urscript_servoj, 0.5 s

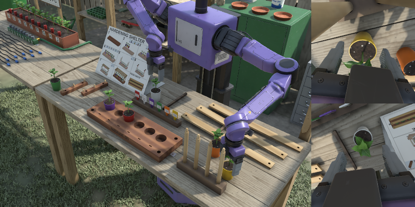R joints 133 19 55 132 -49 -61 108, 304 -45 155, 0 0 -100, 1 -100 0, 78. L joints 127 92 37 90 -65 -89 10, 413 572 67, 0 0 -100, -26 -97 0, 78. Torso joints 813. Base. Camera 1185 1094 1008, -50 -64 -58, -79 61 -1
servoj([2.3296, 0.3316, 0.9535, 2.3092, -0.8630, -1.0636, 1.8812]) # right
rq_move(44) # right
servoj([2.2181, 1.6009, 0.6538, 1.5727, -1.1382, -1.5514, 0.1786]) # left
rq_move(44) # left
set_torso([0.813])
set_base([0.000, 0.000, 0.0000])

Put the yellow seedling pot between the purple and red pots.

servoj([2.2178, 1.5999, 0.6531, 1.5706, -1.1377, -1.5499, 0.1762]) # left
rq_move(109) # left
set_base([0.000, 0.000, -0.0005])
